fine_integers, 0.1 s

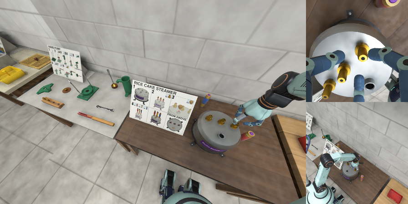R 420 -110 240, 2 0 -100, -99 -14 -2, 44, tips 0 -30 146, 28 12 146, -24 18 146. Base. Camera 44 234 723, 56 20 -81, 34 -94 0
41966,-10981,23971,-23628,20480,-148,4393,0,-2958,14615,2769,1160,14606,-2409,1837,14592,0,0,0

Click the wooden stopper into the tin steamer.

45123,-7684,26084,-25741,16687,-1902,4939,0,-3213,14642,2891,1557,14671,-2745,1798,14646,-14,10,-1
